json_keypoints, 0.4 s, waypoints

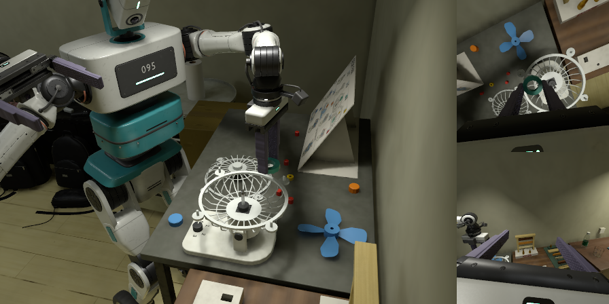R 414 -350 501, 96 22 -15, 20 -97 -14, 128. L 558 25 229, 1 0 -100, 21 -98 0, 49. Base. Camera 1047 -591 773, -60 59 -54, 73 68 -6
{"right": {"points": [298.5, -376.3, 519.0, 399.4, -278.2, 511.0, 428.8, -421.8, 490.7]}, "left": {"points": [557.5, 24.7, 349.2, 565.8, -8.4, 229.1, 551.1, 59.0, 229.3]}, "base": [0.0, 0.0, 0.000]}

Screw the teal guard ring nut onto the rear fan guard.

{"right": {"points": [298.5, -376.5, 518.9, 399.3, -278.4, 511.0, 428.9, -422.0, 490.6]}, "left": {"points": [535.6, -49.7, 327.7, 543.4, -78.7, 207.9, 530.8, -21.0, 207.6]}, "base": [-0.1, 0.1, 0.000]}
